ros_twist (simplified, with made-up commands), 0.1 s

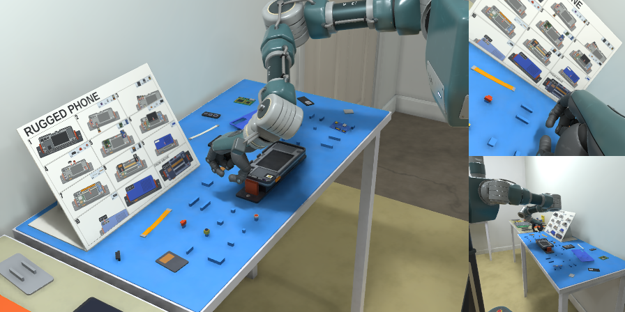R 514 -18 78, 9 -8 -99, 82 -56 12, 4, tips 17 33 106, 18 61 108, 7 43 74, -10 40 66, -22 39 60. Base. Camera 422 1121 799, 6 -86 -50, -100 -5 -3

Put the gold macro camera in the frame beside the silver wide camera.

twist: {linear: {x: 0.088, y: 0.200, z: -0.001}, angular: {x: -0.05, y: -0.12, z: 0.07}}
gripper: {position: 0.004}
thumb: {thumb_x: 0.000, thumb_y: 0.000, thumb_z: 0.000}
index: {index_x: 0.000, index_y: 0.000, index_z: 0.000}
middle: {middle_x: 0.000, middle_y: 0.000, middle_z: 0.000}
ring: {ring_x: 0.000, ring_y: 0.000, ring_z: 0.000}
little: {little_x: 0.000, little_y: 0.000, little_z: 0.000}
cmd_vel: {linear: {x: 0.000, y: 0.000}, angular: {z: 0.00}}
